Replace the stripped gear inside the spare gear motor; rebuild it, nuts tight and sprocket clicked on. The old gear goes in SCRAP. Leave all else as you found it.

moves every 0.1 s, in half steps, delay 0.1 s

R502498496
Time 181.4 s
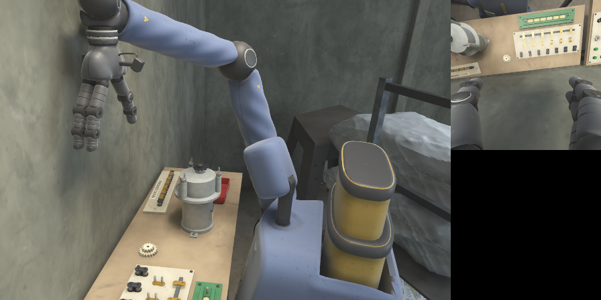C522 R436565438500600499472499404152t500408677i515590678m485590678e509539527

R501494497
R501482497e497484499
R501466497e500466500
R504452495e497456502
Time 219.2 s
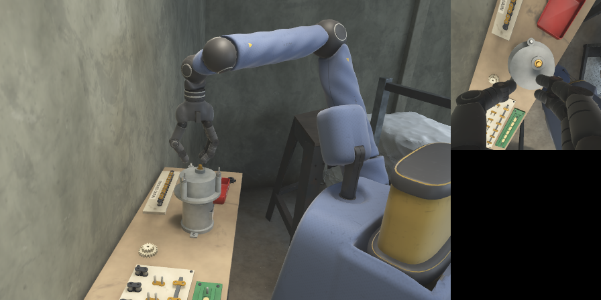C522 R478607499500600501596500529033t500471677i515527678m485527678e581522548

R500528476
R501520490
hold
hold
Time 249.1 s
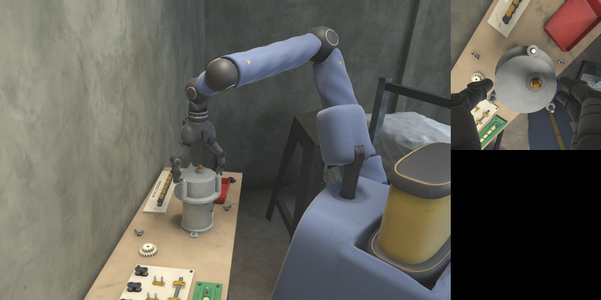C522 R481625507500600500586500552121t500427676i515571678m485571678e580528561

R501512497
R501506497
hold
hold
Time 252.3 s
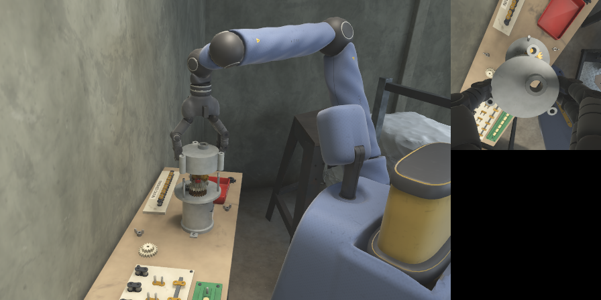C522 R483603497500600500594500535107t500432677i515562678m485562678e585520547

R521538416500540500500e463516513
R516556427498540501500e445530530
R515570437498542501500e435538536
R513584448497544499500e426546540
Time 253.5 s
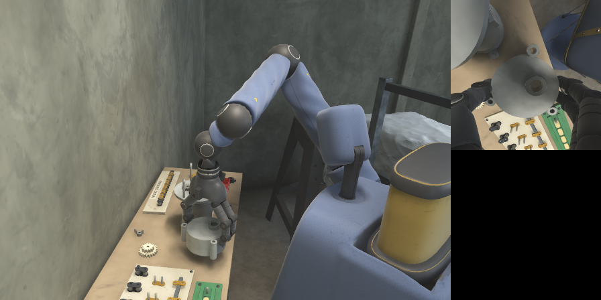C522 R490653468500600500582500442107t500432677i515562678m485562678e548544560

R501532497500510500500t500522500i500483500m500483500e481520508
R501520497500506500500t500507500i500494500m500494500
R501512497t500499500i500501500m500501500
R499504498t500498500i500502500m500502500
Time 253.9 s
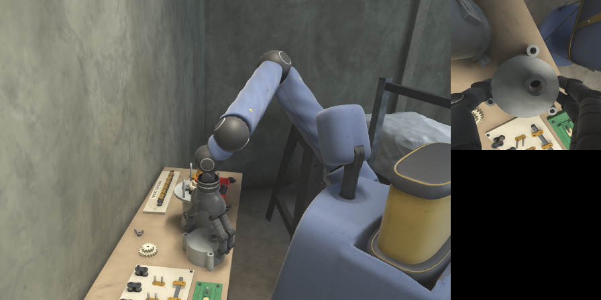C522 R490661467500600500575500434108t500431676i515562678m485562678e543549561

Rt500498500i500503500m500503500
Rt500497500i500504500m500504500
R501498497t500495500i500508500m500507500
Rt500498500i500506500
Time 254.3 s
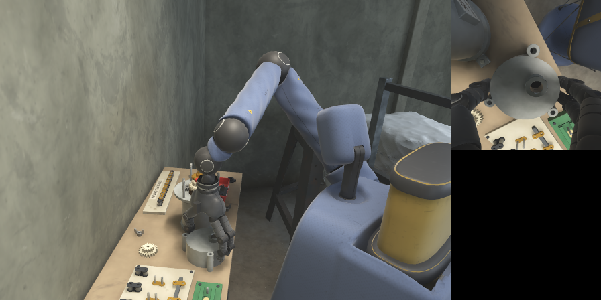C522 R490662468500600500575500434115t500428676i515565678m485566678e542549561

hold
R501494497
R501476497t500501500
R501454497500498500500t500508500i500496500m500496500
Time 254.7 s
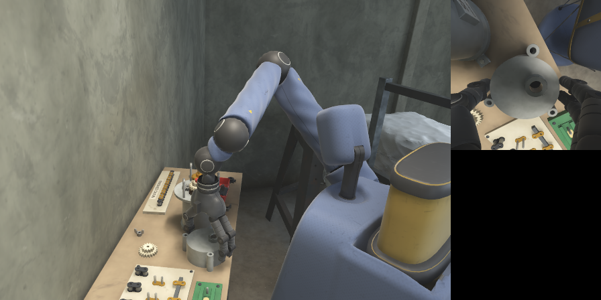C522 R490662467500600500575500434122t500426676i515571678m485571678e543549561

R502432499500492500500t500515500i500488500m500488500
R500418500500484500500t500512500i500488500m500488500
R499402506500470500500i500488500m500488500e563448482
R496394512502458499500t500503500i500488500m500488500e574440477
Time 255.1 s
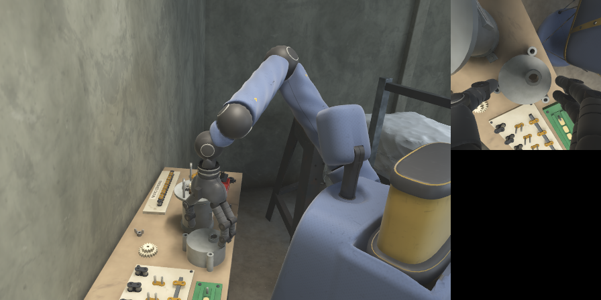C522 R490648468500600500579500439100t500439676i515562678m485562678e550543560

R496396522502454499500t500503500i500488500m500488500e575444479
R494404533500456500500t500506500i500488495m500488495e573452482
R491418547500458500500t500508500i500488489m500488489
R489432558502460499500t500509500i500487483m500487483
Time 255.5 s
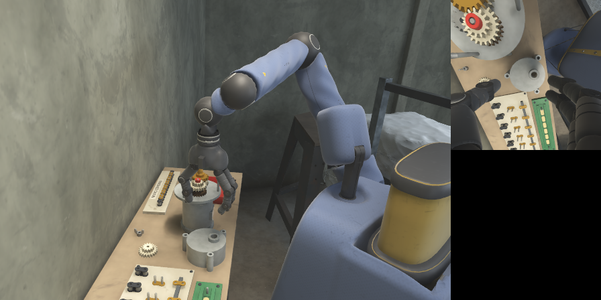C522 R489627473500600499594500467082t500443676i515547677m485547677e566531556

R486448569502460499500t500512492i500489487m500489487
R483462579502458499500t500512488i500489493m500489493
R483478589501456502500t500513484i500497498m500497498
R482490592501458502500t500511489i500495500m500495500e543490510
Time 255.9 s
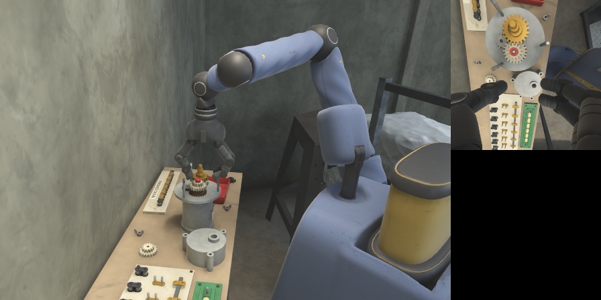C522 R486615488501600499600499497051t500457670i515531660m485532661e578526555

R483500586503462501500t500508494i500497500m500497500
R486506572503466501500t500506499
R490508553503474501500t500499503m500499499
R492506539503482501500t500499502i500495498m500494498
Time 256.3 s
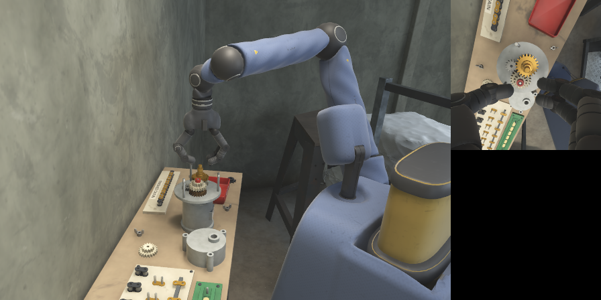C522 R483615507500600499597500525035t500469658i515527660m485527660e585524558

R495502518503490501500t500500499i500499500m500499500
R498500504t500504498i500501500
Ri500502501
R501498497500500500500
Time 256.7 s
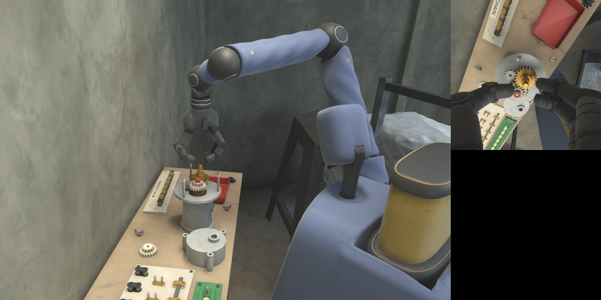C522 R482616512500600500594500534033t500470659i515525660m485525660e586524558

R501502497m500501500
R501520497
R499540496
R499546498
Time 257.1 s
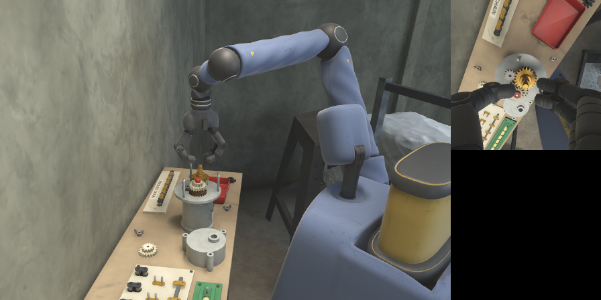C522 R482618512500600500594500534032t500472659i515526660m485526660e586525559

R499540498
R501528497
R501516494
R501506494
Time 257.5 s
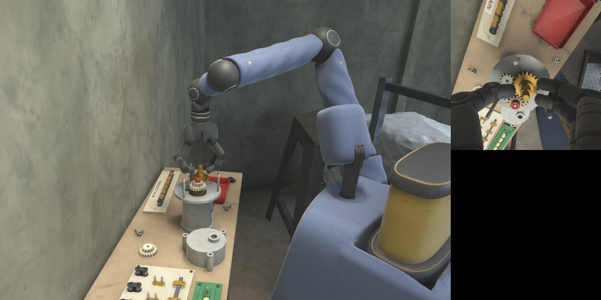C522 R482627513500600500594500534032t500472659i515526660m485526660e582529564

R501502497
hold
Rt500505500i500495500m500495500
hold
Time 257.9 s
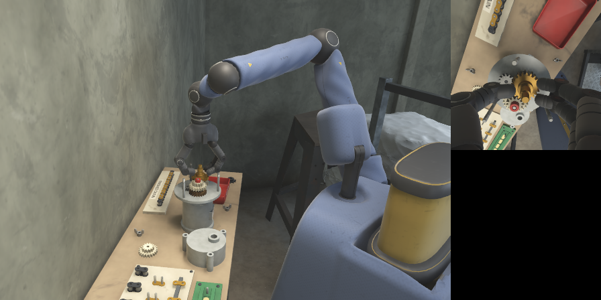C522 R482628512500600500594500534032t500472659i515526660m485526660e582529565

Rt500505500i500495500m500495500
Rt500503500i500495500m500495500
Rt500502500i500495500m500495500
Rt500498500i500495500m500495500
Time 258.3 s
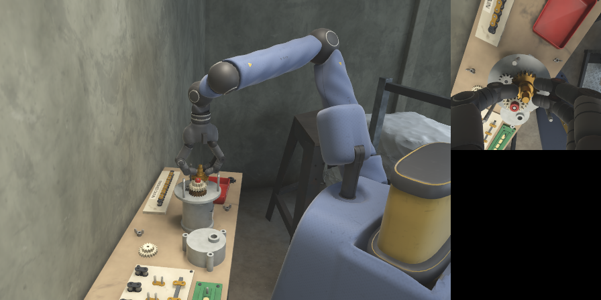C522 R482628512500600500594500534021t500477659i515521660m485521660e582529565

Rt500497500i500495500m500495500
Ri500495500m500501500
Ri500495500m500501500
Rt500504499i500499499m500498499
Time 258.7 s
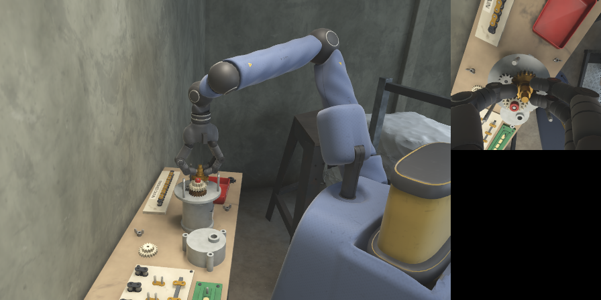C522 R482628512500600500594500534018t500475659i515515660m485517661e582529565

Rt500507497i500497497m500494497
Rt500510496i500494496m500492496
Ri500495497
Rt500506497m500493497
hold
Rt500507497
Rm500492497
hold
Rm500492496
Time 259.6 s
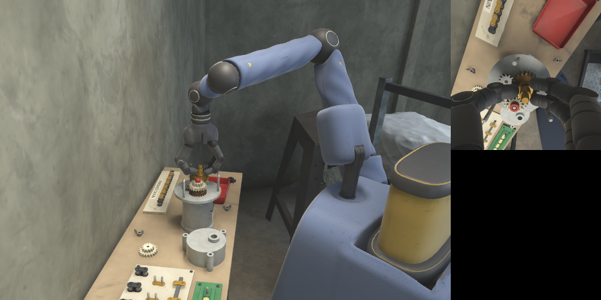C522 R482628512500600500594500534016t500477659i515514660m485518661e582529565

R499488496t500508496m500491496
R499470496i500494497e512486482
R498452494500508500500m500491495
R498442489500522500500t500509495i500493496
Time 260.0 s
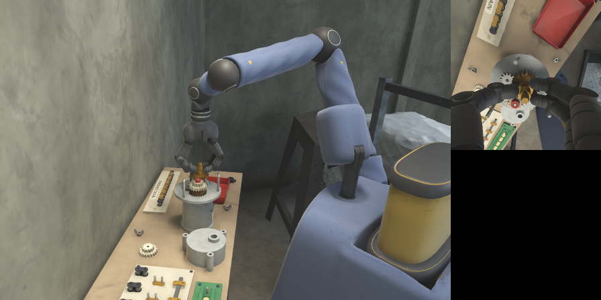C522 R482624512500600500594500533016t500478659i515514660m485518661e583528564

R490444475500536500500m500490495
R480452453501550502500
R470470426503562501500i500494497
R461492406502572499500
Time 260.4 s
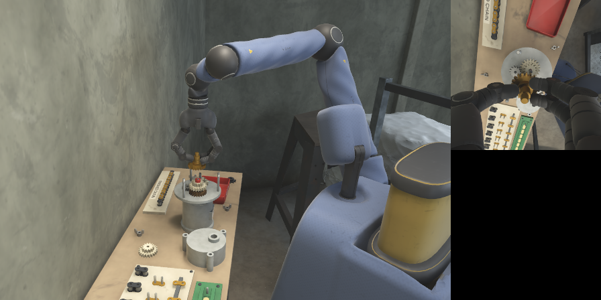C522 R479614506499600500600501504016t500477659i515514660m485518661e582525558

R457514396500578500500e412522466
R457528396500582500500e407530473
R458540403498582501500e405538477
R463554409498580501500
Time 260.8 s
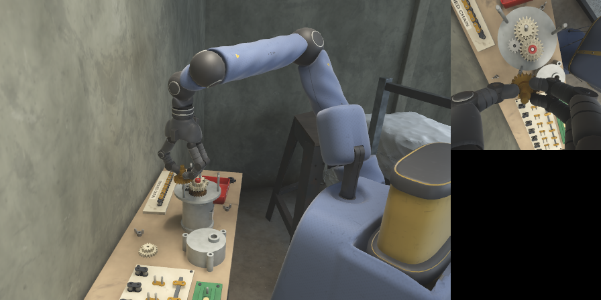C522 R470618485500600501586500448016t500477659i515514660m485518661e565529549

R469566425498576501500e419544487
R476576444501572502500e448524484
R487586463499562503500e464518490
R494598480498544501500e461536517
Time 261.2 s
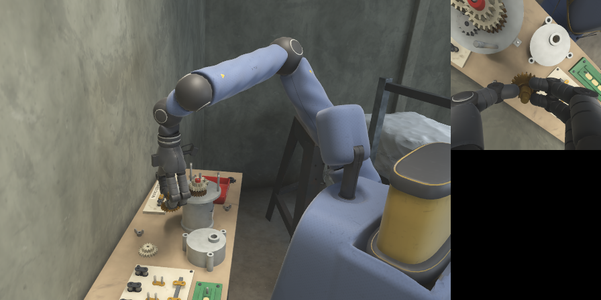C522 R464630471501600501551500414016t500477659i515514660m485518661e548536544

R498606494498526501500e451552535
R500602500e451554538
R503590501e458548531
R503576501e467540522
